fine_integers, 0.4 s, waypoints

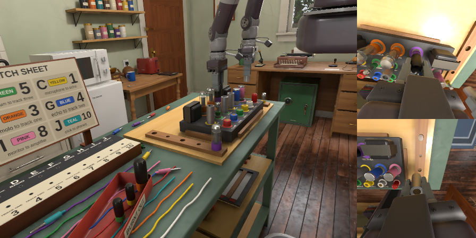R 406 -310 171, 0 1 -100, 20 -98 -1, 28. L 472 -122 136, 1 0 -100, 0 -100 0, 30. Base. Camera 48 767 372, 55 -75 -36, -82 -57 -6
40617,-30988,17110,-31194,-3126,-72,2784,47177,-12247,13604,31381,10,80,3037,0,0,0

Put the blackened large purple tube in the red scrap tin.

40597,-30782,17203,-31195,-3124,-79,0,47083,-10558,22148,31394,11,57,14,6,-1,0
